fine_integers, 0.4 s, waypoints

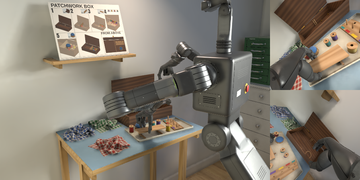R 393 -147 273, 0 0 -100, 99 10 0, 45, tips 15 17 124, 24 76 125, 6 77 125, -10 40 66, -21 39 59. L 363 94 47, 0 -1 -100, -92 38 0, 51, tips 15 -13 124, 23 -79 125, 6 -79 125, -10 -41 57, -21 -40 52. Base. Camera -393 1082 604, 62 -74 -26, -77 -64 -2
39278,-14731,27291,21047,23287,-36,4509,1535,1679,12412,2358,7645,12502,629,7730,12499,-964,4030,6563,-2136,3862,5929,36297,9407,4741,17412,-26124,86,5088,1506,-1292,12412,2332,-7865,12539,613,-7894,12511,-997,-4101,5711,-2136,-3990,5202,0,0,0

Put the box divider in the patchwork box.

39274,-14725,27295,21048,23286,-35,4524,1525,1701,12411,2355,7648,12500,662,7773,12503,-966,4037,6566,-2102,3862,5916,36256,9409,5294,17409,-26117,76,3622,1706,-3192,12212,2255,-6841,12365,600,-6978,12329,-1054,-4147,5670,-2130,-4074,5125,6,2,0
